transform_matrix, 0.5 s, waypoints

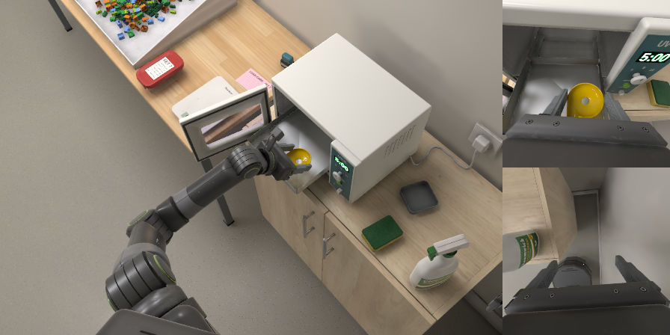R 642 -234 172, 0 0 -100, 0 -100 0, 110. L 583 410 139, 75 -6 -66, -8 -100 0, 69. Camera 179 -119 1297, 22 44 -87, 78 -61 -12
right matrix: 1.000 0.000 -0.001 0.642 0.000 -1.000 -0.002 -0.234 -0.001 0.002 -1.000 0.172; gripper: 0.110
left matrix: 0.660 -0.084 0.746 0.583 -0.054 -0.996 -0.065 0.410 0.749 0.003 -0.662 0.139; gripper: 0.069

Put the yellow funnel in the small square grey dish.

left matrix: 0.649 -0.201 0.734 0.557 -0.132 -0.980 -0.151 0.290 0.749 0.002 -0.662 0.142; gripper: 0.066
